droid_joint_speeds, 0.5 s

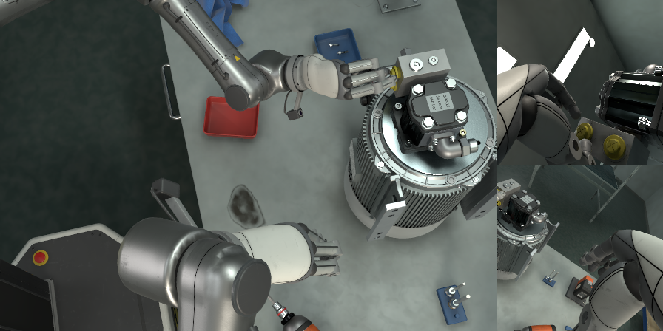R joints 87 68 -48 112 -102 95 -119, 557 -181 675, 0 0 -100, 100 0 0, 104, tips 9 -10 133, 25 112 135, 7 113 135, -11 113 131. L joints 62 44 -82 89 108 58 -83, 831 123 474, 100 -3 0, 2 64 -77, 17, tips 16 -27 122, 18 -74 123, 7 -47 80, -11 -44 72. Torso joints 882. Camera 519 -333 1492, 4 33 -94, 97 -22 -4

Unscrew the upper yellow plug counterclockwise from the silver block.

[0.00, 0.00, 0.00, 0.00, 0.00, 0.00, 0.00, 0.00, 0.000, 0.000, 0.000, 0.000, 0.000, 0.000, 0.000, 0.000, 0.000, 0.000, 0.000, 0.000, 0.00, 0.00, 0.00, -0.02, -0.01, -0.01, 0.02, 0.84, 0.000, 0.000, 0.000, 0.000, 0.000, 0.000, 0.000, 0.000, 0.000, 0.000, 0.000, 0.000, 0.000]
